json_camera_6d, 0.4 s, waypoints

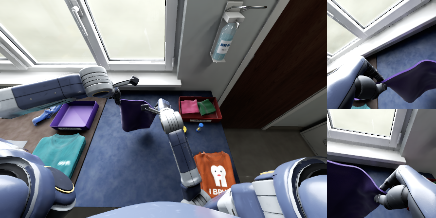R -47 9 631, -44 31 84, 26 -85 45, 0, tips 15 37 126, 16 52 126, 6 45 63, -10 43 56, -22 42 51. L -210 -33 551, -3 62 78, 31 75 -58, 0, tips 14 -44 124, 16 -54 126, 6 -45 63, -10 -43 56, -22 -42 51. Base. Head 0 54. Camera 755, 0 -58 -81
{"right": {"position": [-0.047, 0.009, 0.631], "rotation": [-0.858, -0.416, -0.300, 0.255, -0.854, 0.453], "gripper": 0.000, "thumb": [0.015, 0.037, 0.126], "index": [0.016, 0.052, 0.126], "middle": [0.006, 0.045, 0.063], "ring": [-0.010, 0.043, 0.056], "little": [-0.022, 0.042, 0.051]}, "left": {"position": [-0.210, -0.033, 0.551], "rotation": [0.949, -0.229, 0.218, 0.314, 0.749, -0.583], "gripper": 0.000, "thumb": [0.014, -0.044, 0.124], "index": [0.016, -0.054, 0.126], "middle": [0.006, -0.045, 0.063], "ring": [-0.010, -0.043, 0.056], "little": [-0.022, -0.042, 0.051]}, "base": [0.000, 0.000, 0.000], "head": [0.000, 0.948]}

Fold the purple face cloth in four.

{"right": {"position": [-0.033, 0.005, 0.612], "rotation": [-0.935, -0.285, -0.212, 0.157, -0.867, 0.474], "gripper": 0.000, "thumb": [0.017, 0.060, 0.117], "index": [0.020, 0.032, 0.118], "middle": [0.006, 0.045, 0.063], "ring": [-0.010, 0.043, 0.056], "little": [-0.021, 0.041, 0.051]}, "left": {"position": [-0.213, -0.021, 0.561], "rotation": [0.979, -0.191, 0.066, 0.195, 0.808, -0.555], "gripper": 0.000, "thumb": [0.021, -0.084, 0.099], "index": [0.027, -0.008, 0.096], "middle": [0.006, -0.045, 0.063], "ring": [-0.010, -0.043, 0.056], "little": [-0.021, -0.042, 0.051]}, "base": [0.000, 0.000, 0.000], "head": [0.000, 0.948]}
